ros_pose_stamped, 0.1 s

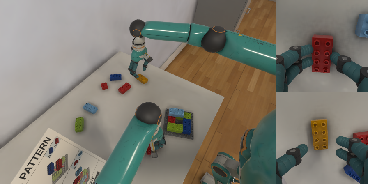R 689 -85 62, -1 3 -100, 10 100 3, 46, tips 0 -32 145, 12 31 146, -12 31 147. L 419 178 25, -2 -2 -100, 69 72 -3, 26, tips 0 21 145, 12 -21 146, -12 -21 146. Base. Camera 292 353 640, 43 -44 -79, -76 -65 -5
right_pose: {position: {x: 0.6891, y: -0.0854, z: 0.0619}, orientation: {x: -0.048, y: -0.999, z: -0.015, w: 0.007}}
right_gripper: {position: 0.0462}
right_thumb: {thumb_x: 0.0000, thumb_y: -0.0322, thumb_z: 0.1451}
right_index: {index_x: 0.0115, index_y: 0.0311, index_z: 0.1463}
right_middle: {middle_x: -0.0115, middle_y: 0.0311, middle_z: 0.1469}
left_pose: {position: {x: 0.4190, y: 0.1777, z: 0.0250}, orientation: {x: -0.373, y: -0.928, z: 0.012, w: 0.009}}
left_gripper: {position: 0.0255}
left_thumb: {thumb_x: 0.0000, thumb_y: 0.0213, thumb_z: 0.1446}
left_index: {index_x: 0.0115, index_y: -0.0214, index_z: 0.1462}
left_middle: {middle_x: -0.0115, middle_y: -0.0214, middle_z: 0.1461}
base: {forward: 0.0000, left: 0.0000, turn_left: 0.000}

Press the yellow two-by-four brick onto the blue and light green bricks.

right_pose: {position: {x: 0.6893, y: -0.0853, z: 0.0617}, orientation: {x: -0.048, y: -0.999, z: -0.015, w: 0.007}}
right_thumb: {thumb_x: 0.0000, thumb_y: -0.0323, thumb_z: 0.1451}
right_index: {index_x: 0.0115, index_y: 0.0306, index_z: 0.1462}
right_middle: {middle_x: -0.0115, middle_y: 0.0310, middle_z: 0.1470}
left_pose: {position: {x: 0.4190, y: 0.1777, z: 0.0390}, orientation: {x: -0.373, y: -0.928, z: 0.012, w: 0.009}}
left_gripper: {position: 0.0111}
left_thumb: {thumb_x: 0.0000, thumb_y: -0.0013, thumb_z: 0.1346}
left_index: {index_x: 0.0115, index_y: -0.0034, index_z: 0.1398}
left_middle: {middle_x: -0.0115, middle_y: -0.0039, middle_z: 0.1398}
